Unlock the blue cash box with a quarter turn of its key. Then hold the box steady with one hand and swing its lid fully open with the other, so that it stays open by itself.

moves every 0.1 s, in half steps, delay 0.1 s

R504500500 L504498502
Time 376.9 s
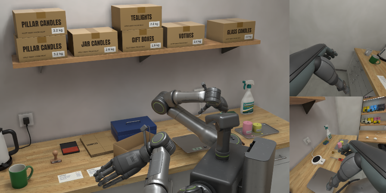C520 R592682700470574560590500544114t518487647i525624648m505625649r485625645l467623622e526671702 L466683545452573550577508563115t518513647i525376648m505376649r485375645l467377622e507677457

hold
Ri501500500r500488501l500497501
Ri502500500m502500500r500451492l502474508
Ri503500500r502431465l507437495
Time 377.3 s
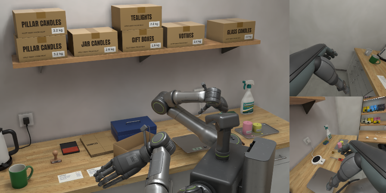C520 R592682700470574560590500544114t518487647i526624649m505625649r485615646l467619624e526671702 L466683545453573550577508563115t518513647i525376648m505376649r485375645l467377622e508677457

Rm502500500r503444437l509430461
Rr503476446l506457446
Rl501490459
Rl500501485
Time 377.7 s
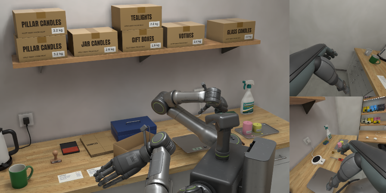C520 R592682700470574560590500544114t518487647i528624648m507625649r488548582l475545582e526671702 L466683545453573550577507563115t518513647i525376648m505376649r485375645l467377622e508677457

Rl500502495
Rl501500498
Rl501500498 Li501500500r500512501l500503501
Rl500500498 Li502500500m501500500r500549492l502526508
Li503500500m502500500r502569465l507563495
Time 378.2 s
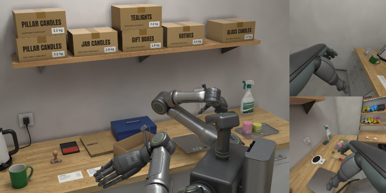C520 R592682700470574560590500544114t518487647i528624648m507625649r488548579l475546572e526671702 L466683545453573550577507563115t518513647i525376648m505376649r485378645l467378623e508677457

Rl500500499 Lm502500500r503557438l509570461
Lm502500500r503525446l506543446
Lr501504472l501510459
Ll500499485
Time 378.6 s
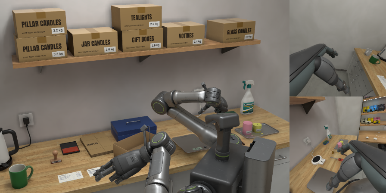C520 R592682700470574560590500544114t518487647i528624648m507625649r488548579l474546571e526671702 L466683545453573550577507563115t518513647i528376648m507376649r488453586l475455589e508677457

Ll500498495
R502498502 L502496500l501500498e488502502
R502492502 L502490500l501500498e488498502
R504486502e498490502 L504484500l500500498e490490502
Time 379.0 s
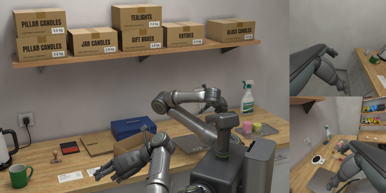C520 R592682700470574560590500544114t518487647i528624648m507625649r488548579l474546571e526671702 L466683545453573550577507563115t518513647i528376648m508376649r488452579l474453573e508677457

R504478502e498480500 L504476502e494478502
R504468500e498472500 L504468502l500500499e496470502
R504460500e498464498 L504458502e496462502
R504454500e498458500 L504450502e502452500
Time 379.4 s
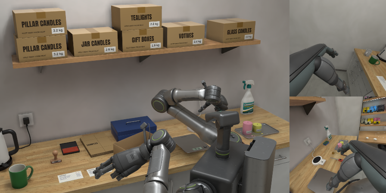C520 R592679700470574560590500544114t518487647i528624648m507625649r488548579l474546571e526668702 L466680545452573550577507563115t518513647i528376648m508376649r488452579l474454571e507674457

R504446502e498452500 L504442502e514442498
R504438502e500446502 L504436502e534428495
R504434502e502444502 L504432502e542424495
R504436500e500444500 L504434502e530430497
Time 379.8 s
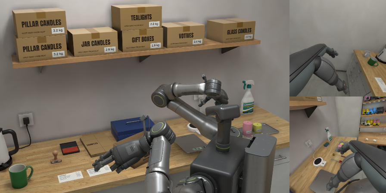C520 R592670700471574560590500544114t518487647i528624648m507625649r488548579l474546571e526659702 L466671545453573550577507563115t518513647i528376648m508376649r488452579l474454571e510664457

R504440500e500446500 L504438502e518436499
R502444500e498450500 L502442502e504444500
R502446502e498450500 L502444502e502446500
R502450502e496452500 L504446502e488452502
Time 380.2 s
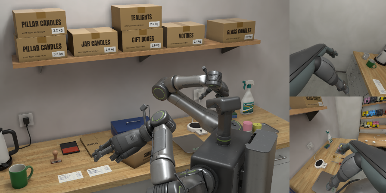C520 R592660700470574560590500544114t518487647i528624648m507625649r488548579l474546571e527650702 L466661545453573550577508563115t518513647i528376648m508376649r488452579l474454571e515653456

R504448502e496450500 L504446502e488450502
R504446500e496450498 L504444502e490448500
R504442500e498448500 L504442502e502444500
R504444500e498450500 L504444500e500446500
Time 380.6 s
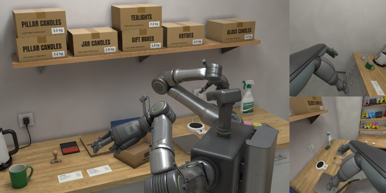C520 R592651700470574560590500544114t518487647i528624648m507625649r488548579l474546571e526641703 L466652545453573550577507563115t518513647i528376648m508376649r488452579l474454571e514644456

R504448502e498452500 L506446500e500448500
R504450502e498454500 L504446502e494450500
R504450502e496452500 L504446502e490450502
R504446502e498450500 L502444502e496446500
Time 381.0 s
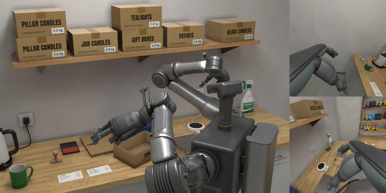C520 R592642700470574560590500544114t518487647i528624648m507625649r488548579l474546571e527632703 L466643545453573550577508563115t518513647i528376648m508376649r488452579l474454571e515635456

R504446500e498450498 L504444502e498446500
R504446500e498450498 L504444502e496448500
R504448500e496452498 L506446500e490450502
R504448502e496452500 L504446500e488452502
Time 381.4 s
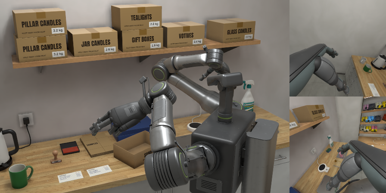C520 R592633700470574560590500544114t518487647i528624648m507625649r488548579l474546571e527623702 L466634545453573550577507563115t518513647i528376648m508376649r488452579l474454571e514626456

R504446502e498450500 L504444502e500446500
R504446502e498450500 L502444502e498446500
R504446502e498450498 L504444502e496448500
R504446500e498450500 L506444502e498446500
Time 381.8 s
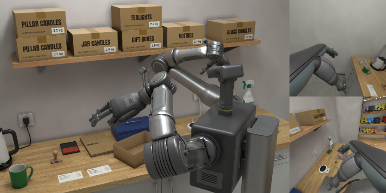C520 R592624700470574560590500544114t518487647i528624648m507625649r488548579l474546571e527614703 L466625545453573550577507563115t518513647i528376648m508376649r488452579l474454571e514617456

R504446500e496452498 L504444502e492448502
R504446500e496450498 L504444502e494446500
R504446502e498450500 L504444502e492448502
R504444502e498450500 L504442502e496446500
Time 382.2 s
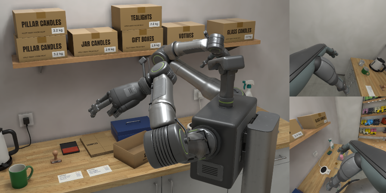C520 R592615700470574560590500544114t518487647i528624648m507625649r488548579l474546571e526604702 L466616545453573550577507563115t518513647i528376648m508376649r488452579l474454571e514608456

R504442502e498448500 L504440502e504442500
R504444502e498448500 L504442502e498446500
R504444500e498450500 L504442500e500444500
R504448500e498452498 L504446500e492450502
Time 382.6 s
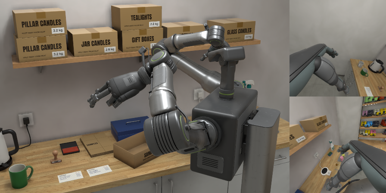C520 R592605700470574560590500544114t518487647i528624648m507625649r488548579l474546571e527595703 L466606545453573550577508563115t518513647i528376648m508376649r488452579l474454571e515598456

R504448500e498452498 L504446500e494450500
R504450502e496454500 L504448502e490452502
R504446502e498452500 L504446502e496448500
R506446502e498452500 L506444502e498448500
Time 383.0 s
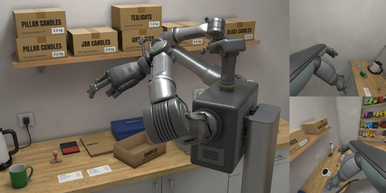C520 R592597700470574560590500544114t518487647i528624648m507625649r488548579l474546571e526586702 L466597545453573550577507563115t518513647i528376648m508376649r488452579l474454571e514590456

R506448502e498452500 L506444502e496448500
R506452502e496454498 L506448502e478456503
R504458500e492458496 L504456502e444470510
R502464500e492466494 L502464502e442480510
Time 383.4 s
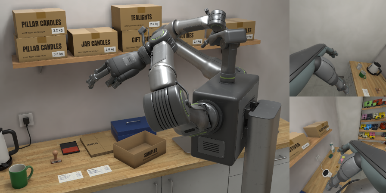C520 R592588700470574560590500544114t518487647i528624648m507625649r488548579l474546571e527577703 L466589545452573550577508563115t518513647i528376648m508376649r488452579l474454571e514581456

R502472500e494476496 L500472502e460484507
R502482502e496486500 L502482500e484486505
R506490502 L506488500e496492502
hold
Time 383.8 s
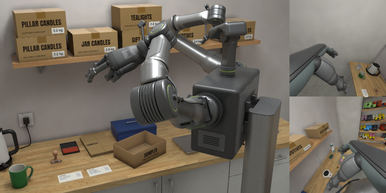C520 R592583700470574560590500544114t518487647i528624648m507625649r488548579l474546571e526572702 L465584545453573550577507563115t518513647i528376648m508376649r488452579l474454571e507578457

hold
hold
hold
R500498500498502498500i500499500
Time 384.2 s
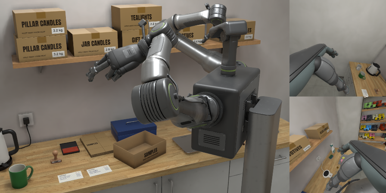C520 R592583700470574560590500544114t518487647i528624648m507625649r488548579l474546571e526571702 L466583545452573550577508563115t518513647i528376648m508376649r488452579l474454571e507577457

R492498500490512492500t500504501i500494501m500496500
R482500499481524485500t500507501i500491501m500493500
R470500499473538477500t500509501i500490500m500490500
R460502497469546473500t500510500i500490500m500490500
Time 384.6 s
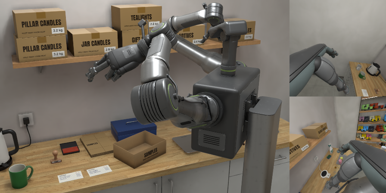C520 R591583700477578558592498539110t518491648i528617650m507621649r488548579l474546571e524577704 L466583545453573550577507563115t518513647i528376648m508376649r488452579l474454571e507577457

R454504496467550469500t500510500i500490500m500490500
R452508496467552469500t500510500i500490500m500490500
R454512494469552471500t500510500i500490500m500489500
R456518494471554471500t500511500i500490500m500489500
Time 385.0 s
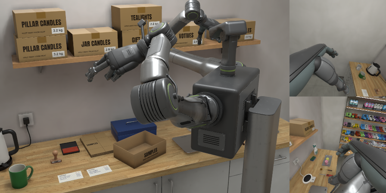C520 R584584698506589545598486513083t518504648i528604649m507607649r488548579l474546571e519600710 L465584545453573550577507563115t518513647i528376648m508376649r488452579l474454571e507577457

R456526492471556473500t500510500i500489500m500489500
R456534492471556475500t500510500i500489500m500489500
R454544492473558479500t500510500i500489500m500489500
R456552492473560481500t500509500i500495500m500494500
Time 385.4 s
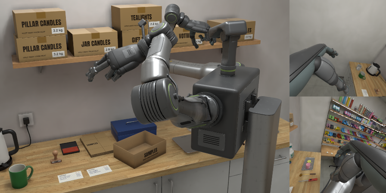C520 R577588696533591524594470485056t518517648i528590649m507593649r488548579l474546571e522621717 L466583545452573550577508563115t518513647i528376648m508376649r488452579l474454571e507577457

R458564489475564485500t500508500i500496500m500495500
R460574487478566491500t500503500m500496500
R461586485482566495500m500499500
R463596485484566499500t500505499i500497499m500497499r500500499l501500499
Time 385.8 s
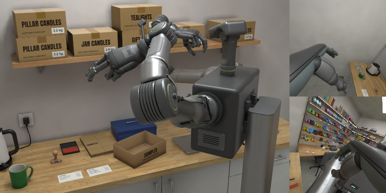C520 R570598692547588496580456459039t518527648i528583649m507584649r488548579l474546571e532640727 L466583545453573550577507563115t518513647i528376648m508376649r488452579l474454571e507577457

R462606487488568502500t500502500i500500499m501499500r500499500l501500500
R460616489492570506500i500501500r500499500
R460626493496570510500r500500501
R458634499500570512500r500501500
